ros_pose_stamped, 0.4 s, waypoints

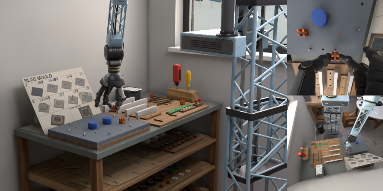R 618 265 961, 0 1 -100, 98 21 0, 15, tips 0 -21 175, 30 94 176, 0 18 178, -30 94 177. Base. Camera -1216 1608 1543, 75 -63 -23, -64 -76 -1
pose: {position: {x: 0.6184, y: 0.2646, z: 0.9614}, orientation: {x: -0.630, y: -0.777, z: -0.004, w: 0.003}}
gripper: {position: 0.0151}
thumb: {thumb_x: 0.0000, thumb_y: -0.0205, thumb_z: 0.1753}
index: {index_x: 0.0303, index_y: 0.0939, index_z: 0.1760}
middle: {middle_x: 0.0000, middle_y: 0.0179, middle_z: 0.1776}
ring: {ring_x: -0.0303, ring_y: 0.0945, ring_z: 0.1766}
base: {forward: 0.0000, left: 0.0000, turn_left: 0.000}

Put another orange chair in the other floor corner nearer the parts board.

pose: {position: {x: 0.6141, y: 0.3293, z: 0.9400}, orientation: {x: -0.630, y: -0.777, z: -0.007, w: 0.003}}
gripper: {position: 0.0005}
thumb: {thumb_x: 0.0000, thumb_y: -0.0075, thumb_z: 0.1703}
index: {index_x: 0.0303, index_y: 0.0940, index_z: 0.1759}
middle: {middle_x: 0.0000, middle_y: -0.0031, middle_z: 0.1686}
ring: {ring_x: -0.0303, ring_y: 0.0941, ring_z: 0.1768}
